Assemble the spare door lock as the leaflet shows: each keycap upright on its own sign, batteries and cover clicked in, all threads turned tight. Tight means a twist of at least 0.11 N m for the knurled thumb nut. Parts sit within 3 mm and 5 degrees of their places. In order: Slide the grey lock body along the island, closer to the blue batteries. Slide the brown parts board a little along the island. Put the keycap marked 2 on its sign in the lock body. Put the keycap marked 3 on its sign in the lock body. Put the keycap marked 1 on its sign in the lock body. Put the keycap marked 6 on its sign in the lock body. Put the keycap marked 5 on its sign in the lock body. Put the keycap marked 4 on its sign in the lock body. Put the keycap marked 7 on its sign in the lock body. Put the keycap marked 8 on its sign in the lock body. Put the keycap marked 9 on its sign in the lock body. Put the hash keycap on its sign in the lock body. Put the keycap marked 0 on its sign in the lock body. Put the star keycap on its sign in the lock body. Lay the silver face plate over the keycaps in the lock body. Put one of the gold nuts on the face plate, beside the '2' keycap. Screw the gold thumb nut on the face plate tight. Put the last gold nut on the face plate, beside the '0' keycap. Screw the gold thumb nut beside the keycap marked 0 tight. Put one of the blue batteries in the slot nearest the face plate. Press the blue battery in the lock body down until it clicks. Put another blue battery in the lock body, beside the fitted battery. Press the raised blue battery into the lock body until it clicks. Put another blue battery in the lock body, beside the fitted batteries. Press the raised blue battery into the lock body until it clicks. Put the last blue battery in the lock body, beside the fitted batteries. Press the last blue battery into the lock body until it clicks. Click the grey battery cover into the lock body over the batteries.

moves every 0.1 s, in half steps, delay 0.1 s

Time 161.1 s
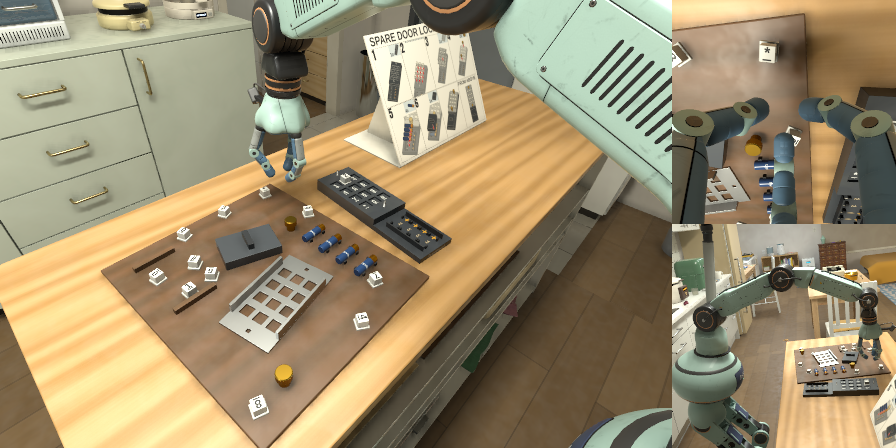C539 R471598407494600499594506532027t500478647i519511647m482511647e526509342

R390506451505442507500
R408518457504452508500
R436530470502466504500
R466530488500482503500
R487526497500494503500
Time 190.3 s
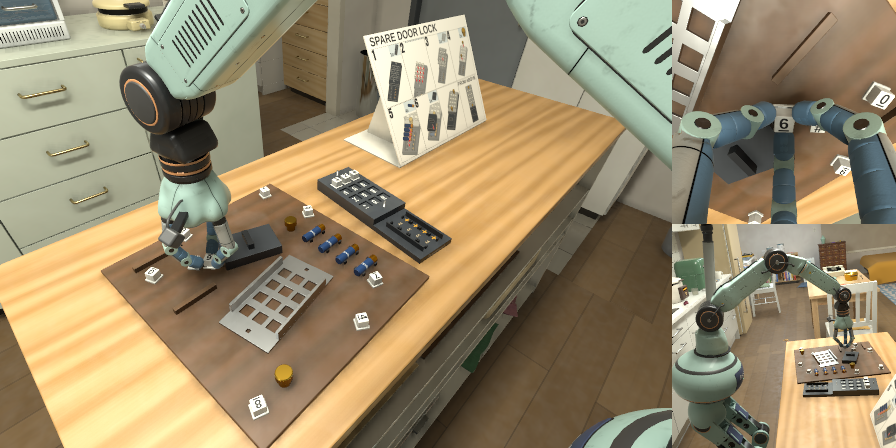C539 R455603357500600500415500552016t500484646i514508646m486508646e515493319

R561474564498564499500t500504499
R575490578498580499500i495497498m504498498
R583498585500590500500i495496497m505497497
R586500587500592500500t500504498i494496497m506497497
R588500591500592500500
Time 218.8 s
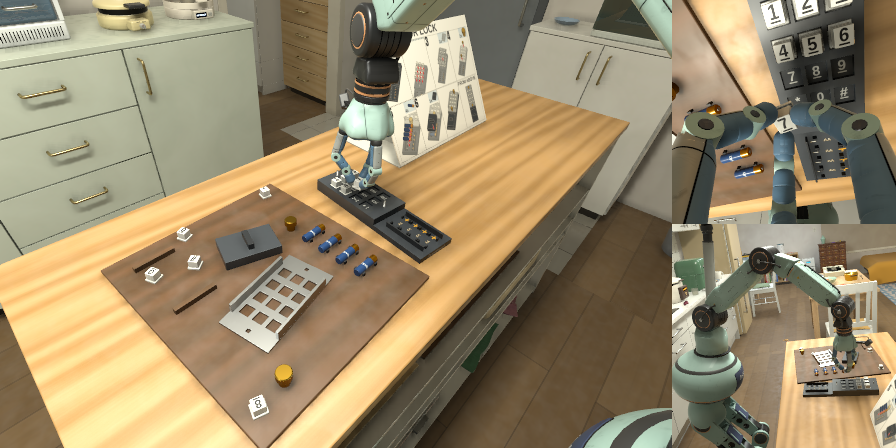C539 R514598406495600496599504484015t500485646i512507646m485509646e546488342

R498522509500516500500
R499512502
hold
hold
hold
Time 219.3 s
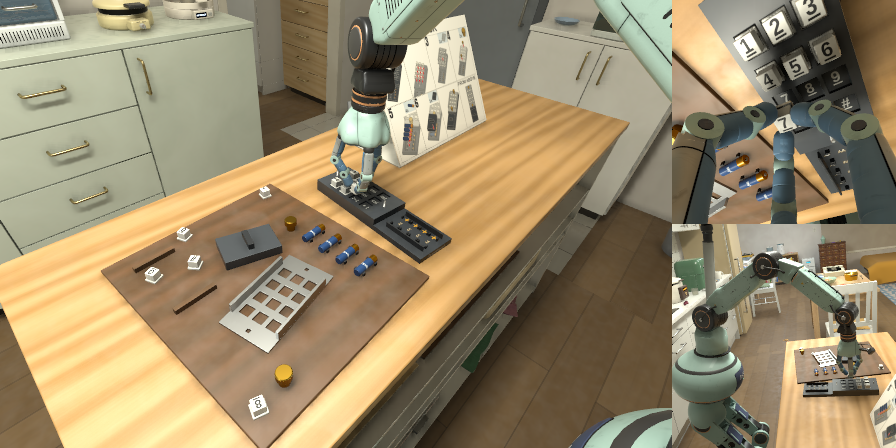C539 R513603409495600497595504468015t500485646i512508646m485509646e545492344

R500502500501498498500
R499504502503494497500
R499510502
R500514500500498500500
R500518500500498500500
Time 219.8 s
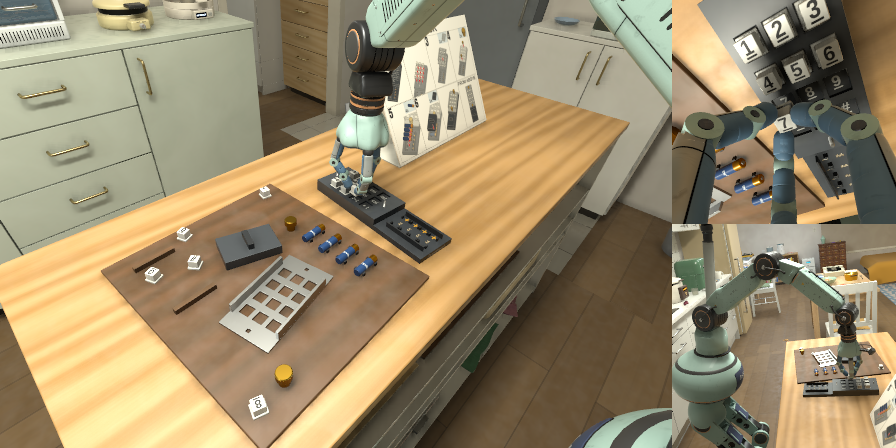C539 R513605409496600498596503471015t500485646i512508646m485509646e544492344

R500516500t499505498i497498499m507495496
R500512500
R500508500
R500506500
hold
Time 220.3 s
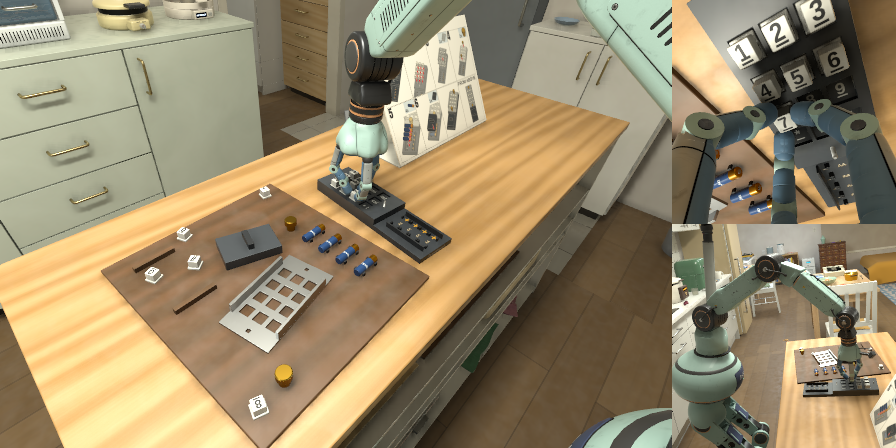C539 R513608409496600498596503471015t500485646i513507647m485509646e544494346

R500500500
hold
Rt500504498i497499498m505496497
Rt500501499i499500499m502499499
R503500500t500499500i501501500m499501500
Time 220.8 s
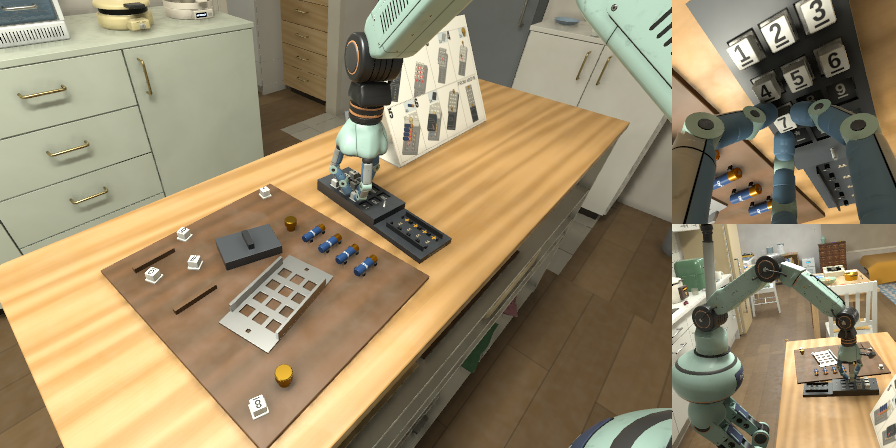C539 R513608409496600498596503471015t500485646i513507646m485509646e544495346

Rt500497500i503502500m497501500
R503496500t500496500i504502500m496502500
R501484498
R500470497t500497500m499501500
R496456489500498500500t500498500i503502500
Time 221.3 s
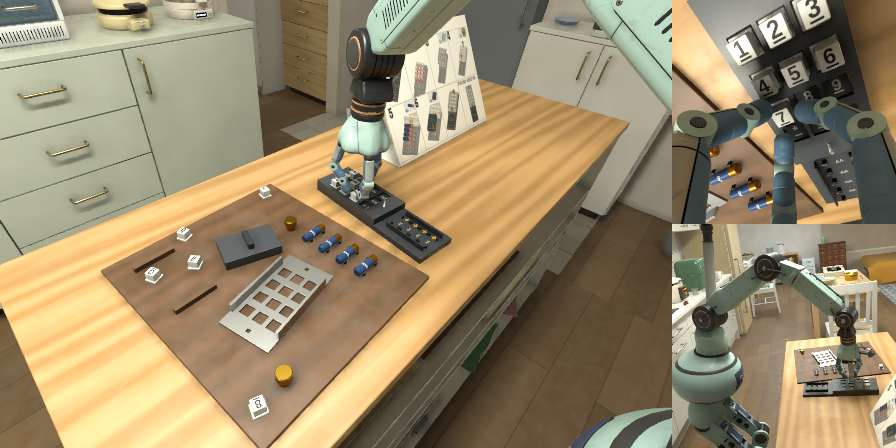C539 R514606409496600498596503471024t500481646i516509646m481511646e544493345

R492452475500494500500t500498500
R482468443500486500500
R471488413501478498500
R464498390501474498500
R462500380501472498500
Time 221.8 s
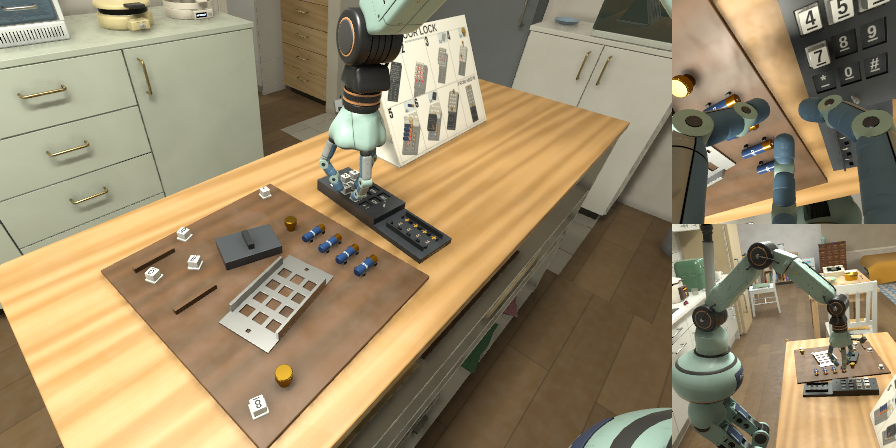C539 R509598394497600498599503484027t500479646i519511646m481511646e544483336

R460500376500470500500
R459500375500468500500
R460500376501470498500
R460500379500470500500
R459500375500470500500
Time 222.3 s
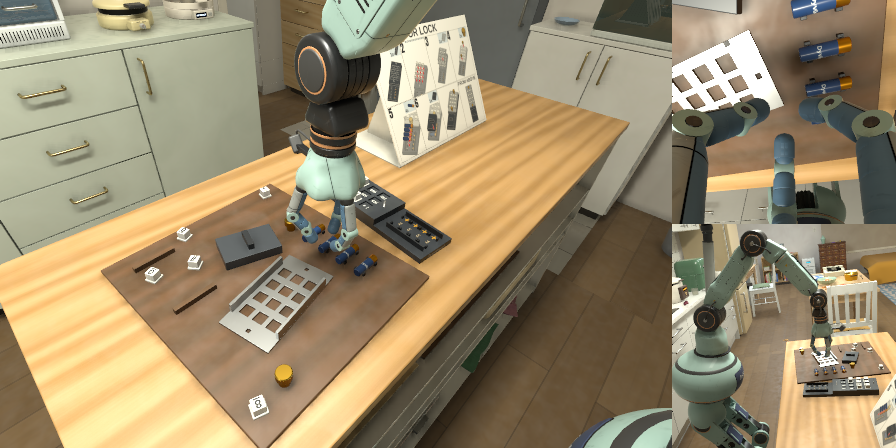C539 R498598359498600500599502513027t500478646i519511646m481511646e540471319

R459500375498470499500
R460500376498470499500
R460500376498470499500
R460500376500470500500
R461502382500472500500
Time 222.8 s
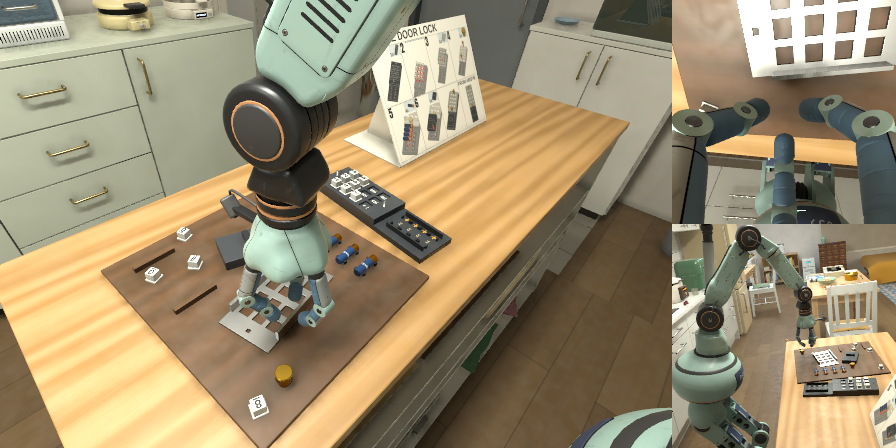C539 R487598325499600500591501541027t500478646i519511646m481511646e536466304

R467516402498476499500
R475528427498482499500
R485530462
R494526485497496500500
R498516496
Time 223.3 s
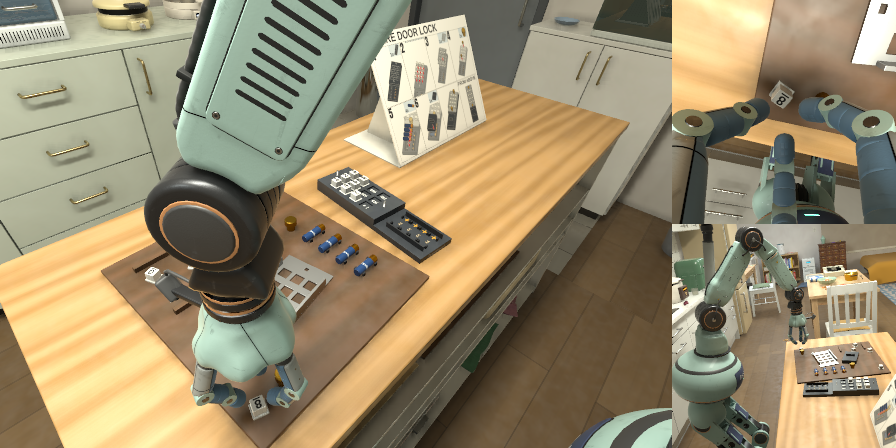C539 R481603305500600501583500555027t500478646i519511646m481511646e529468295

hold
hold
hold
R502506501
R500514503500502500500
R500524503
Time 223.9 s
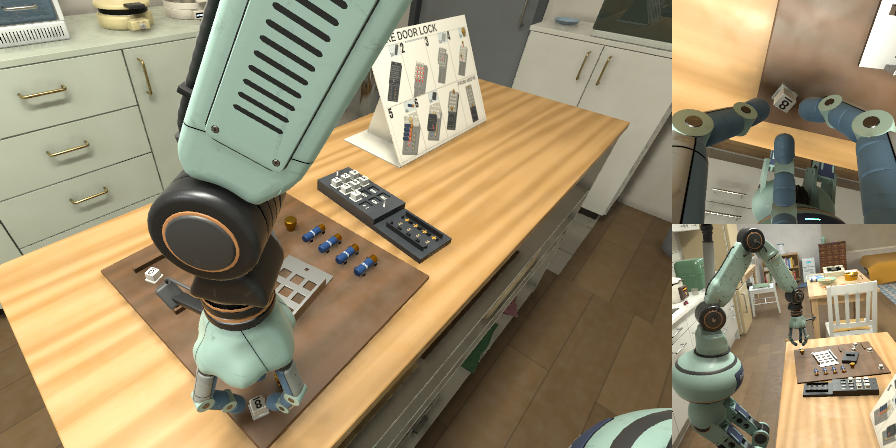C539 R481605304500600500583500556027t500478646i519511646m481511646e527469296

R500530503
R499524502502502501500
R499516502
R500508500
hold
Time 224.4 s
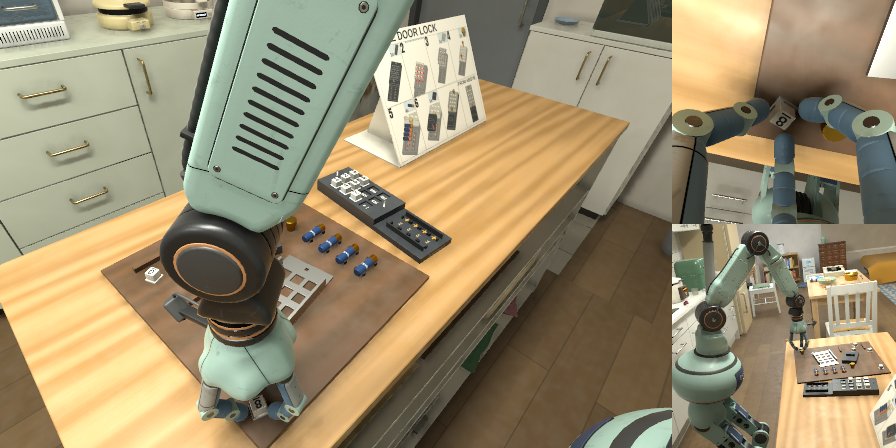C539 R481611305500600500584500555027t500478646i519511646m481511646e523473297

hold
Rt500505500i496498500m503498500
hold
Rm503498500
Rt500505500i496498500m504498500
Ri496498500m504498500
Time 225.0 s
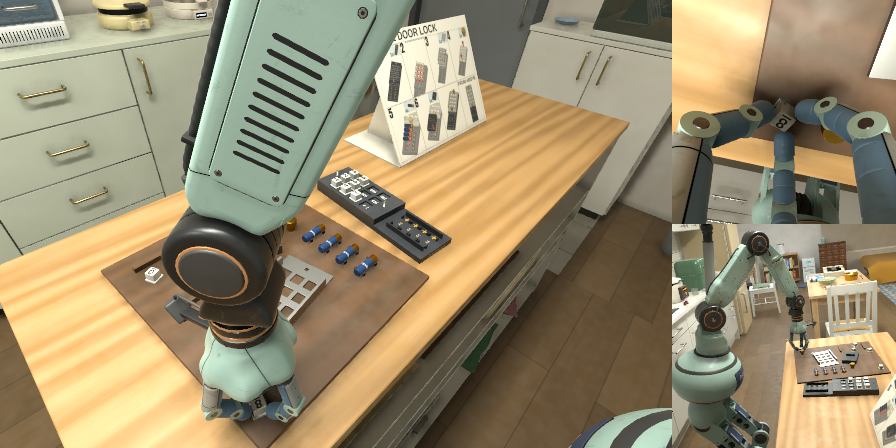C539 R481612305500600500584500555020t500483646i516509646m484509646e523473297

Rt500505500i496498500m504498500
Rt500502499i498498499m503498499
Rt500505497i494496496m507496496
Ri493496496m507495496
Rm506496496
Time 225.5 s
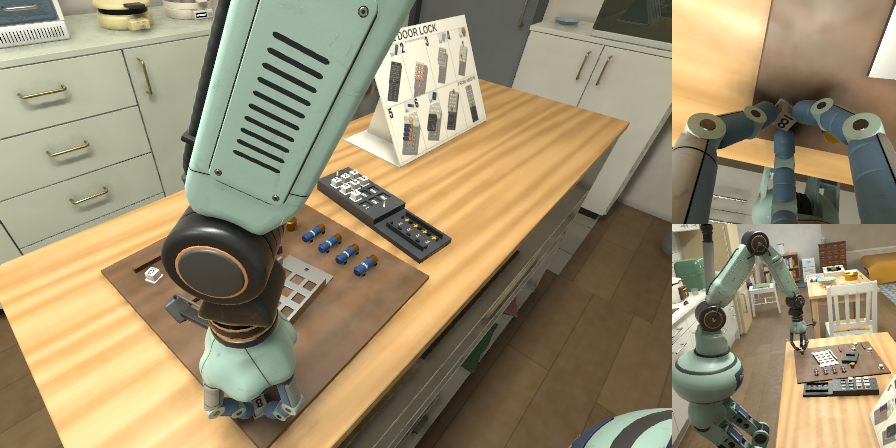C539 R481611305500600500584500555016t500485647i514508647m486509647e523473297

hold
Ri494497497
hold
R500498500
R500484500
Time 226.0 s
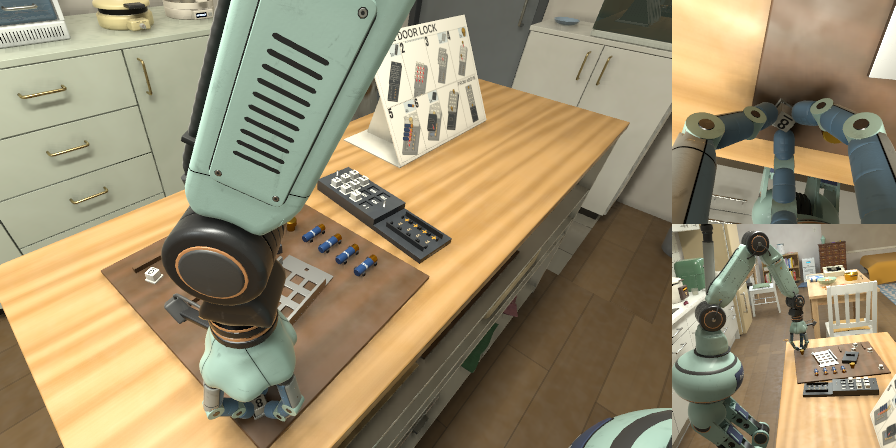C539 R481612305500600500584500555015t500486646i514508646m486508646e523473297

R502468501500498500500
R505448512500490500500
R510436526500478500500
R521454553498452499500
R529476581500428497500
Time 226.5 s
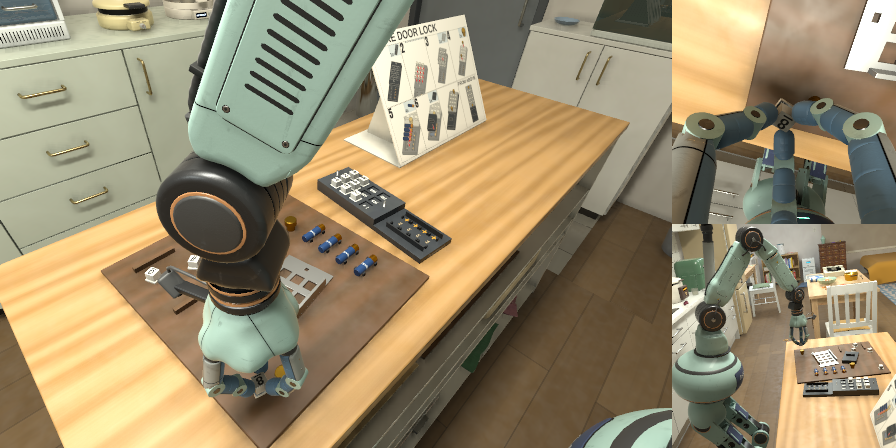C539 R482601308499600500579500561015t500486646i514508646m486508646e530467296

R533492601501412498500
R536498607501404498500
R538500607501404498500
R539500610500402500500
R537500609500402500500
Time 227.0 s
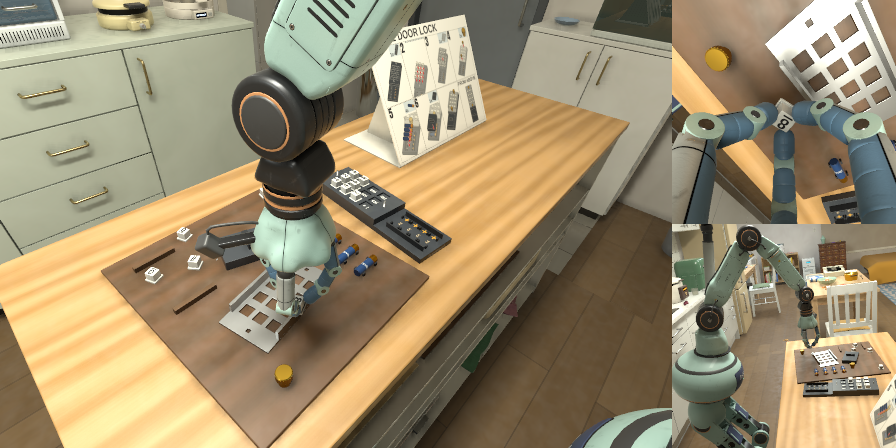C539 R491598334500600500509500600015t500486646i514508646m486508646e537466306

R538502607503402500500
R540500608503400500500
R539500610501402498500
R537500609501402498500
R539502610503400500500
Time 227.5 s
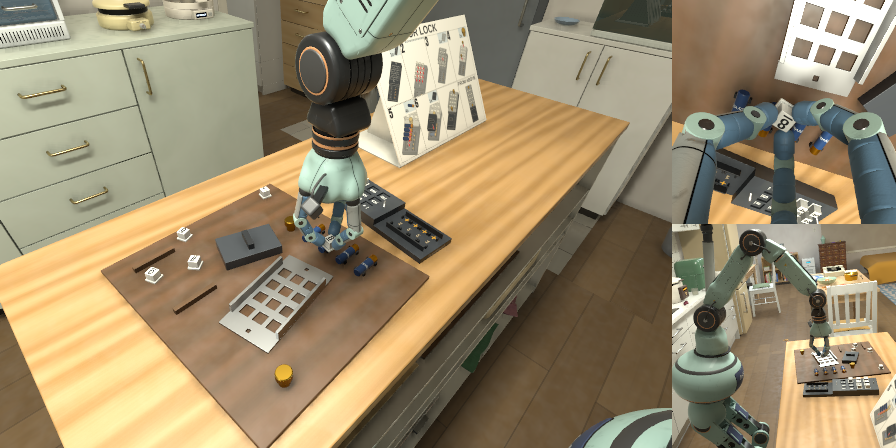C539 R502598365500600499425500567015t500486646i514508646m486508646e540471320

R538500607503402500500
R538500607503402500500
R539500610501400498500
R537502609501404498500
R531510594503416500500
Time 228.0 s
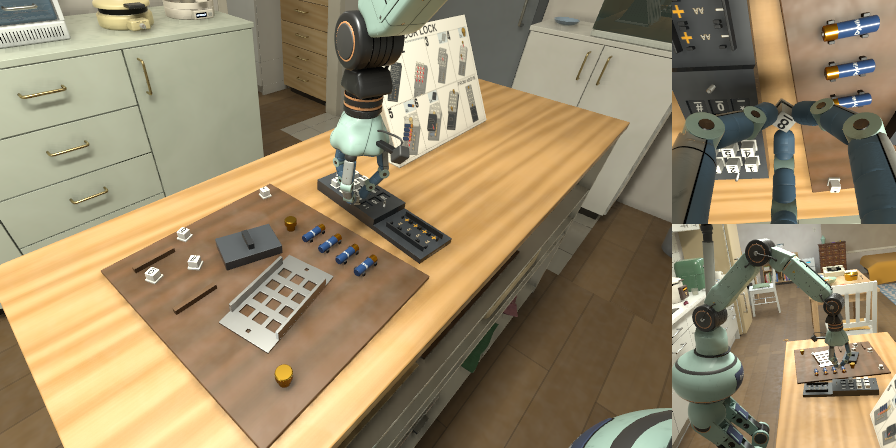C539 R513598395500600499403500478015t500486646i514508646m486508646e544481335

R527520577503428500500
R517524548503454500500
R508524522502478501500
R501514506
hold
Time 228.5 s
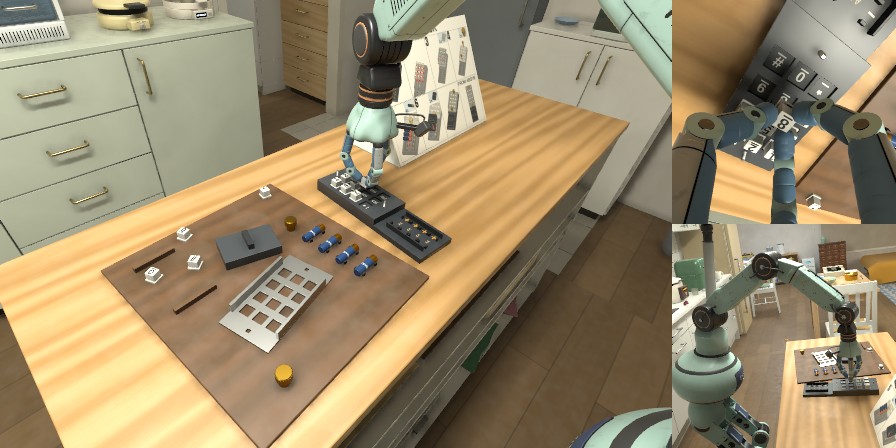C539 R519602413500600500428499430015t500486646i514508646m486508646e546492345

R500500500501500498500
R500500500
hold
R498502499i493498497m506497498
R498506499
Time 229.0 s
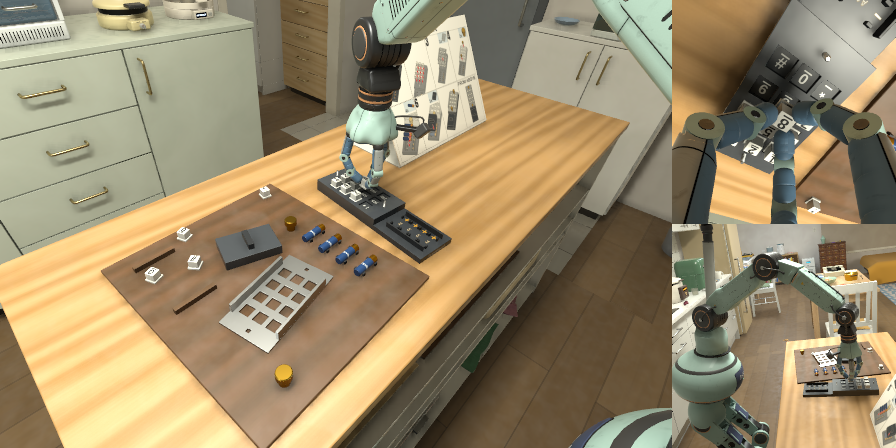C539 R519603413500600500429500430015t500486646i514508646m486508646e546493345

R497510497
R497516497
R500520497
R500516500
R500512500
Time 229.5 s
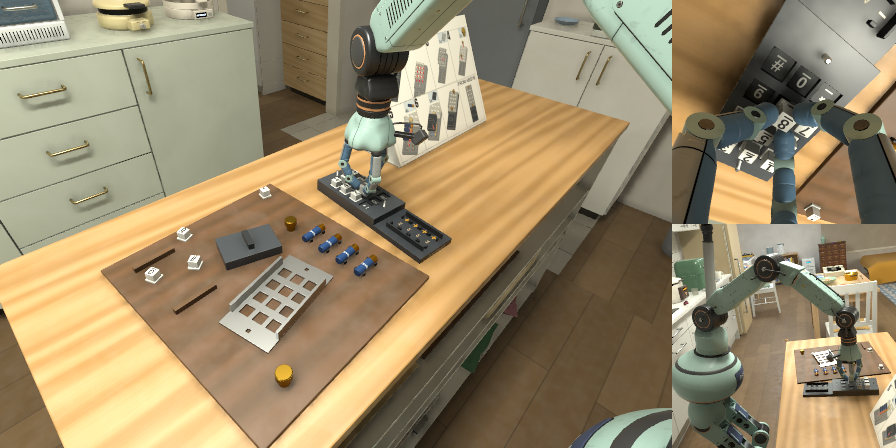C539 R518606412500600500429500430015t500486646i513509646m486509647e545494346

hold
hold
Ri495497497m508497496
R500502500
hold
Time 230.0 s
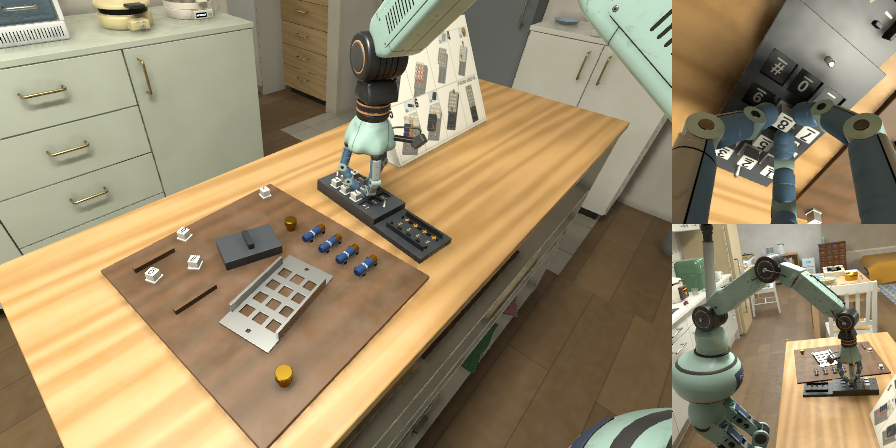C539 R518608413500600500429500430015t500486646i513508646m486508647e545495346

Rt500503499i495498498m505498498
R501500498t500501500i498499500m502499500
Rt500499500i501501500m499501500
Rt500497500i503502500m497502500
Rt500496500i503502500m497502500
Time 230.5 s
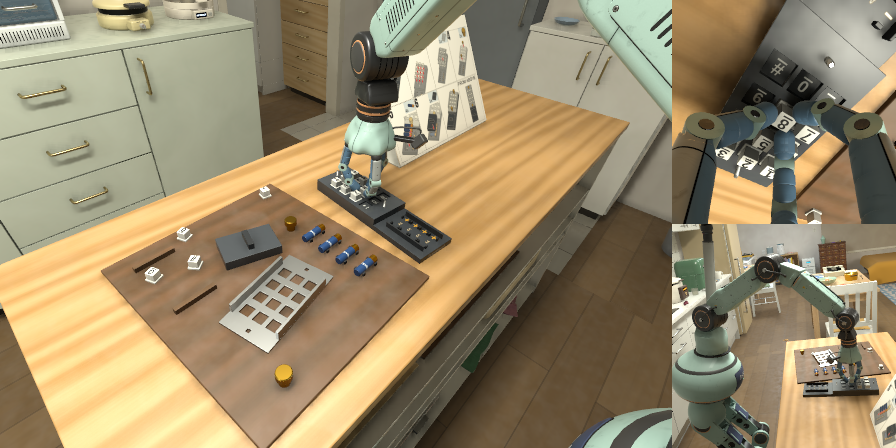C539 R518608413500600500429500430016t500485646i514508646m485509647e545495346

Rm497502500
Ri501500500
Rm497502501
Ri499500500m497502501
R502500501m496502501
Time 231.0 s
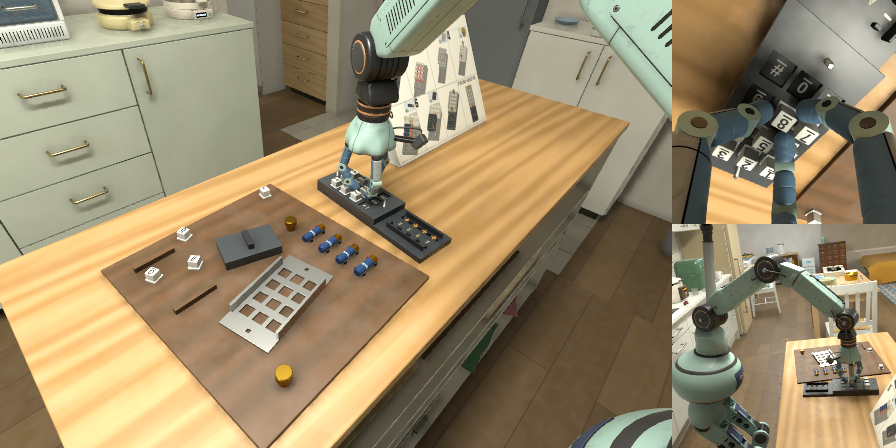C539 R518608412500600500429500430022t500481646i517510646m484510646e545495346

R503498500
R501488498m496502501
R498474499i501500500m496502501
R491458498500502500500t500498500m500500501
R480450493500508500500i502501500m501499500
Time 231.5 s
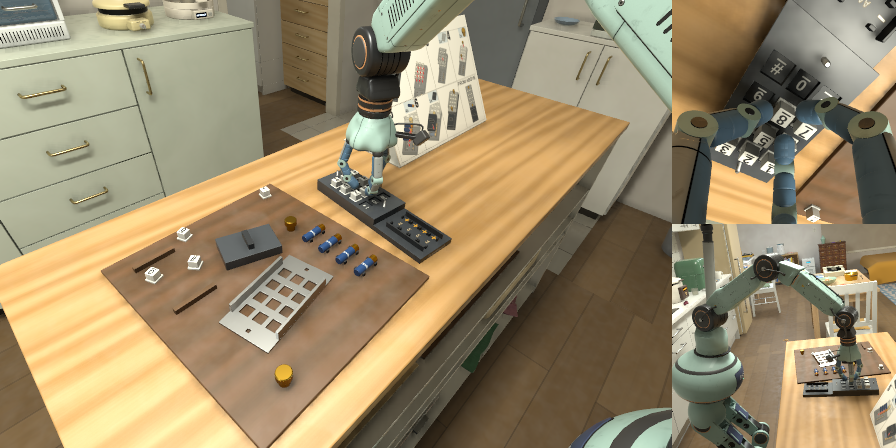C539 R519605412500600500429500430025t500481646i516510646m480512647e546493346

R451466480500518500500t500498500
R421484470502528501500
R397496461503536503500t500499500
R385498457503540505500
R382500454502542504500
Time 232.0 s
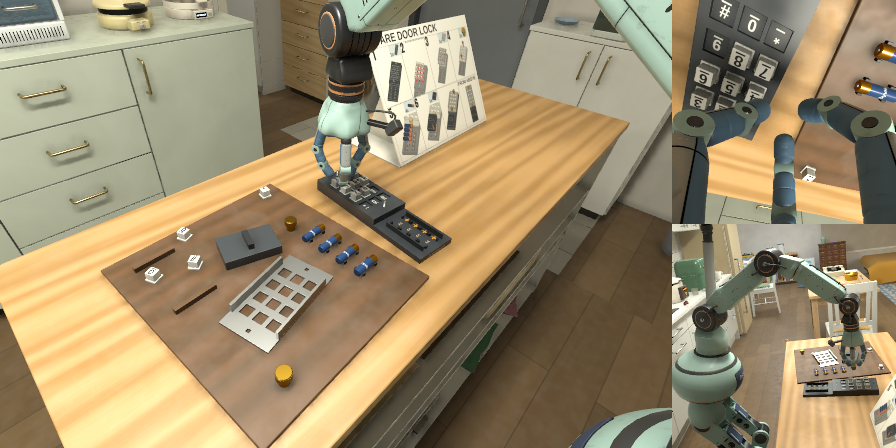C539 R502597406499600502416500446027t500479647i518511646m481511647e539490340

R382500454502542504500
R382500454503542505500
R381502453503542505500
R382500454502542507500
R384500455502542507500
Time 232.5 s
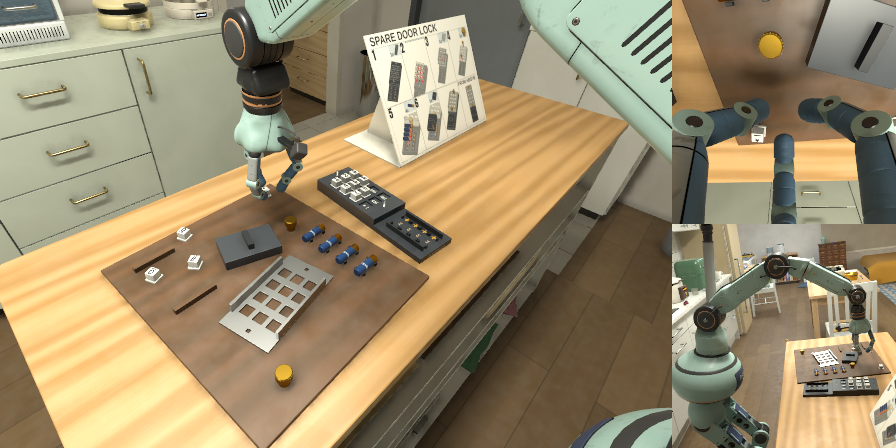C539 R469597393497600505401498483027t500478647i518511646m481511647e524497333

R384502455502542507500
R390506458502538507500
R412518466501530506500
R441530477501522506500
R468532489500512503500
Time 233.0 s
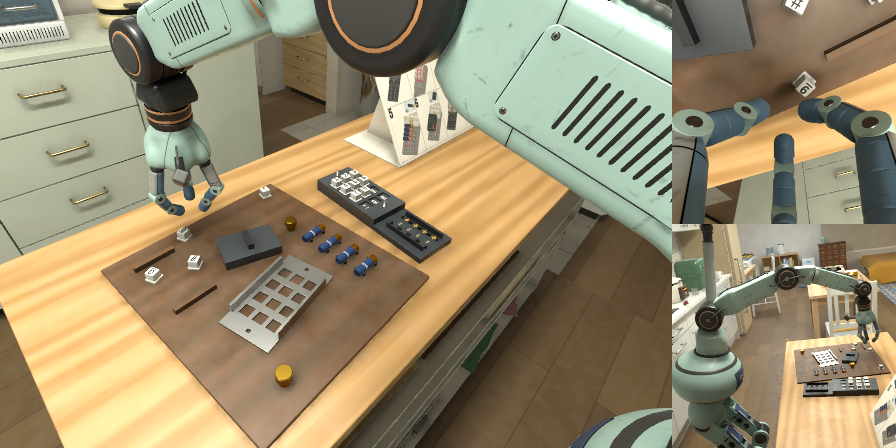C539 R440599382495600508402494519027t500478647i518511646m481511647e510513327

R488526495
R500514500
R502504501
hold
hold
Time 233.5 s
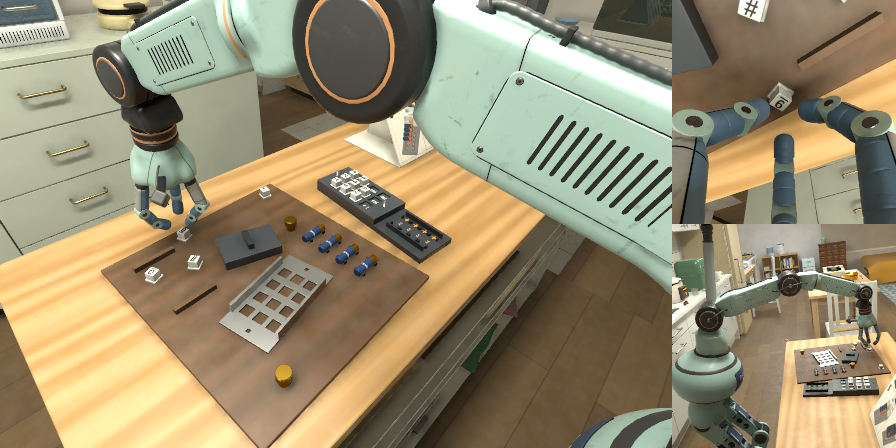C539 R435605380494599509403492524027t500478647i518511646m481511647e507519326

R500506500
R500514500
R500524500
R500532500500502500500
R502528501
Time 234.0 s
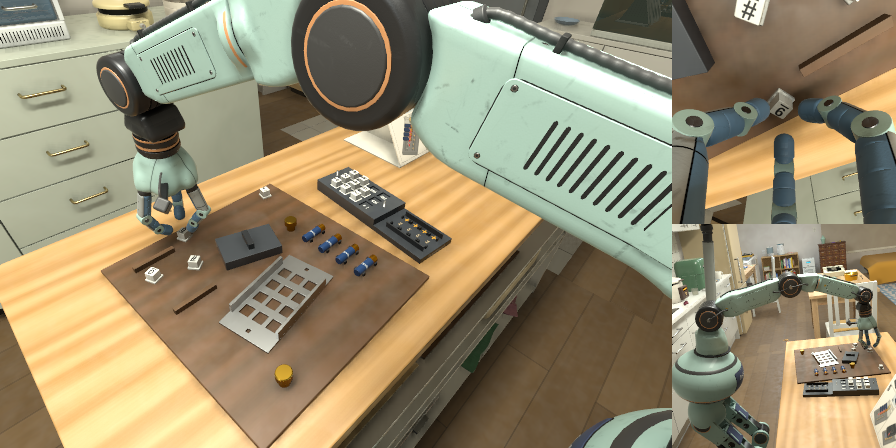C539 R436609380494599508403493524027t500478647i518511646m481511647e507520327

R500516503
R500508500
hold
hold
Rt500505500i497498500m505497500
hold
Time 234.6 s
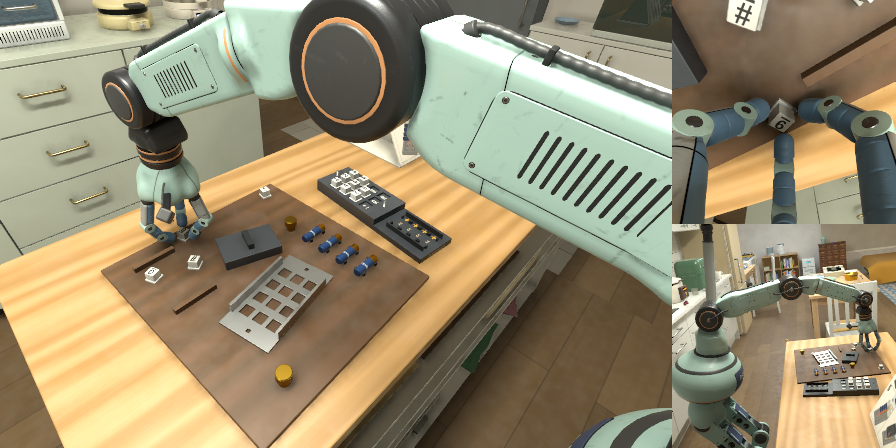C539 R436612380494599509403492525027t500478647i518511646m481511647e507523327

Rt500505500i497498500m505497500
Rt500505500i496498500m505497500
Rt500505500i496498500m505497500
Rt500501500i499499500m502499499
Rt500503498i495497497m506496496
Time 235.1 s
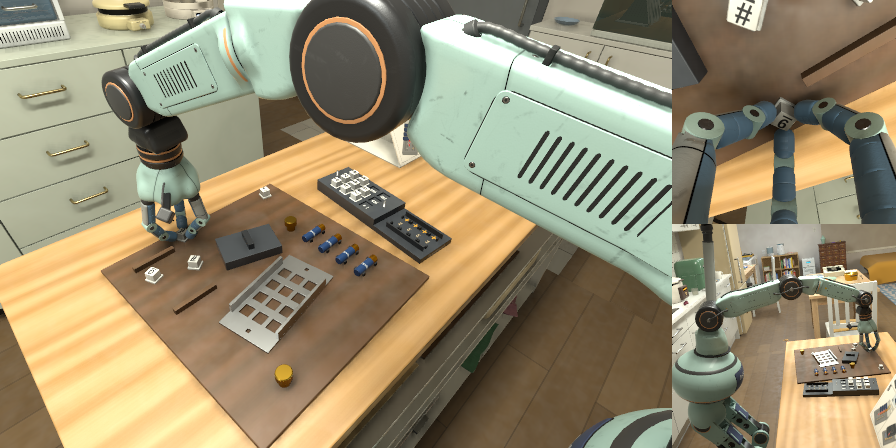C539 R436612380494599509403492525017t500485647i515509647m486508648e507523327

Rt500505497i493496496m508495495
hold
Ri494497497m507497496
hold
hold
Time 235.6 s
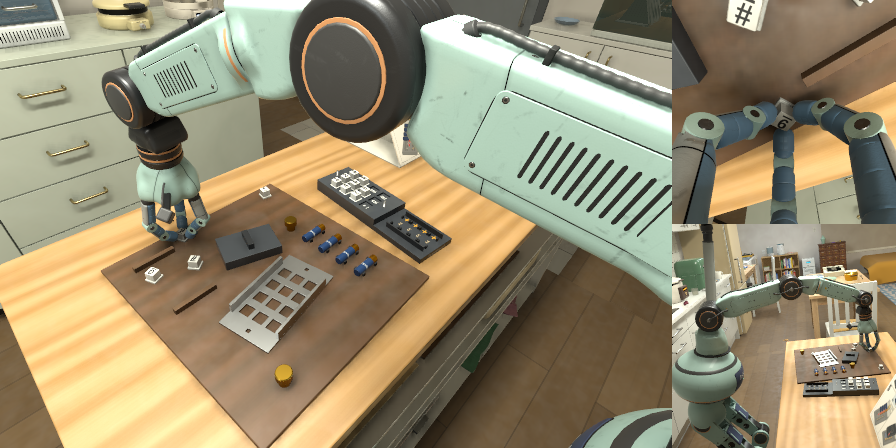C539 R436612380494599509403492525015t500485647i515508646m487507647e507523327

R500486500
R502468501
R510446503500496500500
R524434509500492500500
R552448522500484500500
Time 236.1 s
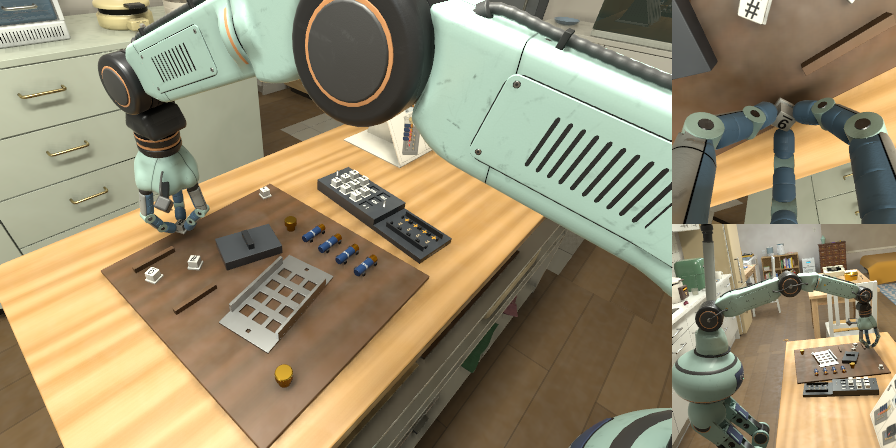C539 R436605381494599509403492524015t500485646i515508646m487508646e508518327

R583470535498474499500
R605488543498466499500
R612498546498462499500
R618500549498462499500
R620500550498462499500
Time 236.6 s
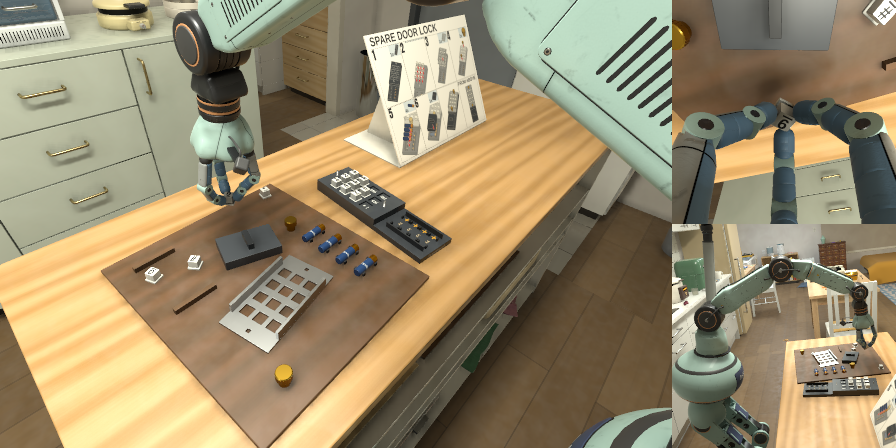C539 R459598390492599507400492498015t500485646i515508646m487508646e521499331

R617500547498462499500
R618500549500460497500
R618500549501462498500
R618500549500462500500
R618500549500460500500i493497497m506497498
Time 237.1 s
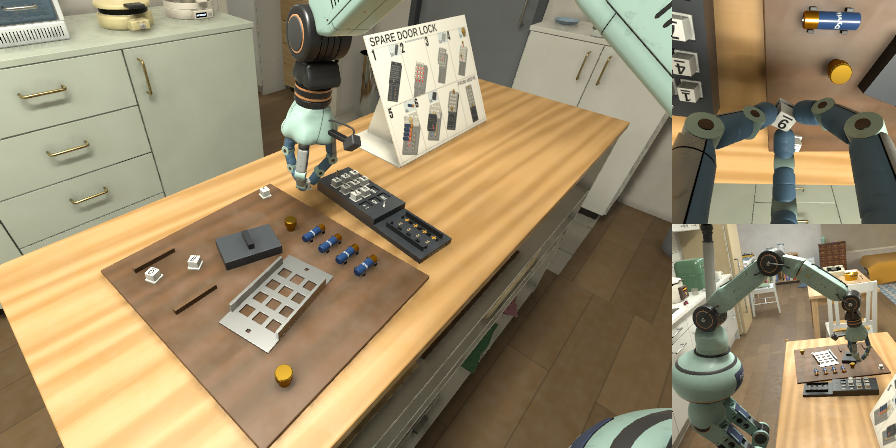C539 R492598404490599503408492462015t500485646i515508646m487508646e537490338

R617502547500462500500
R600512542500468500500
R577522533500474500500
R547528518501484498500
R519524508501494498500
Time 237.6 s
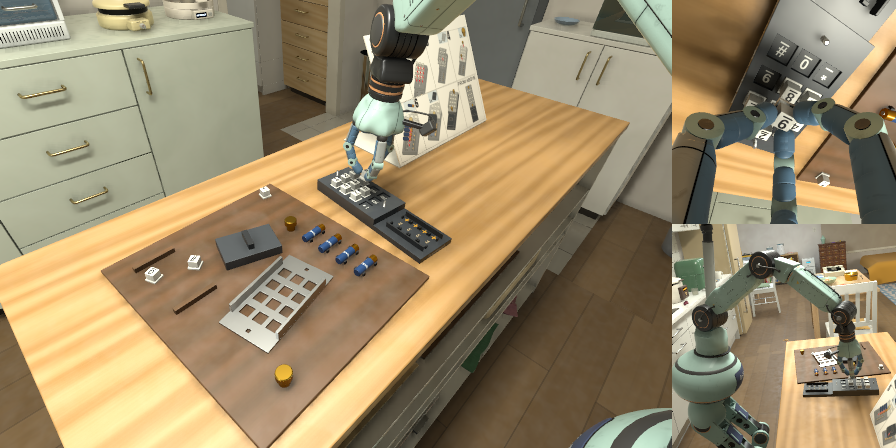C539 R520600415489599500424491435015t500485646i515509646m487508647e550491346

R506514502
hold
hold
hold
R499504502
R499510502
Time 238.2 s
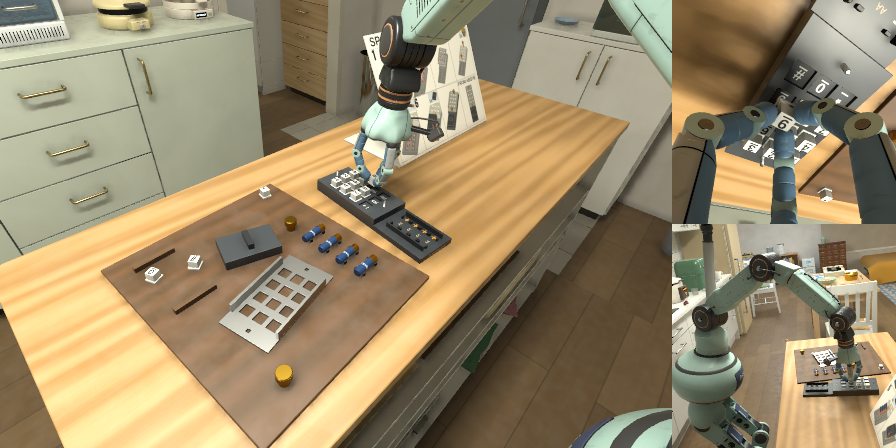C539 R523603416489599500426492433015t500485646i515509646m487508647e551492348

R499516502
R500518500
R500516500
R500512500
R500508500
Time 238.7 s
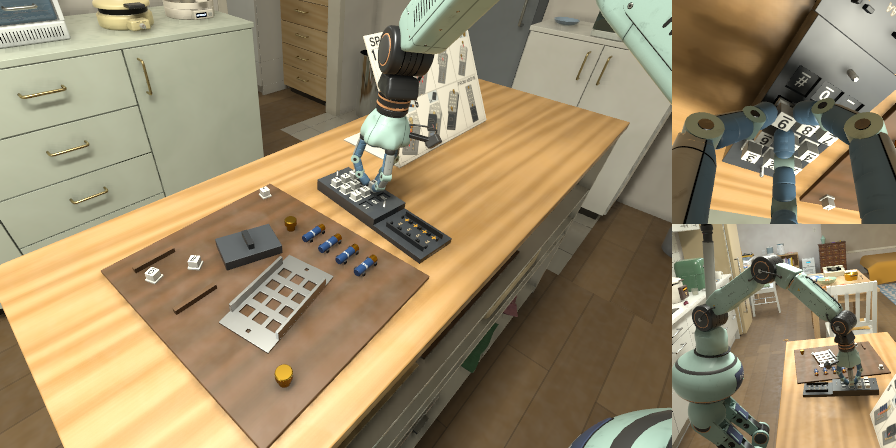C539 R523607417490599500426492433015t500485646i515509646m487508647e551495349

hold
hold
hold
Rt500502499i496499499m503498499
Rt500499500i499500500m501500500
Rt500498500i502501500m498501500
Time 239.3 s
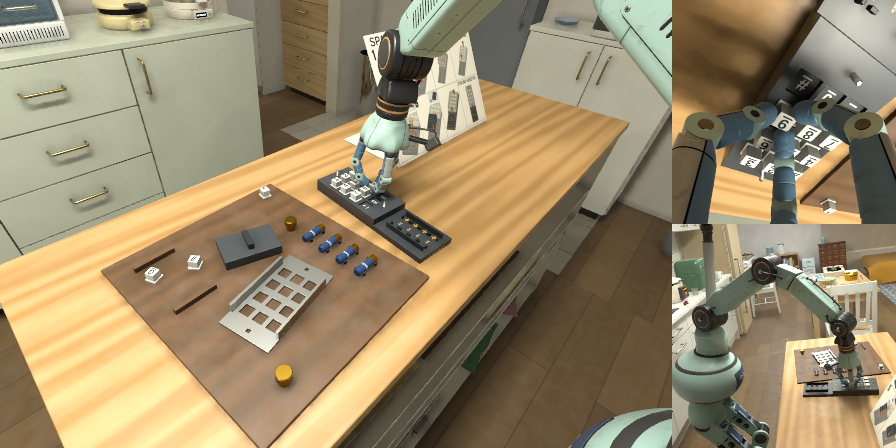C539 R523608417489599500426492433016t500485646i515509646m487508647e550495349

Rt500496500i504502500m496502500
Rt500496500
hold
Ri499500500m497501500
R500500500m497502500
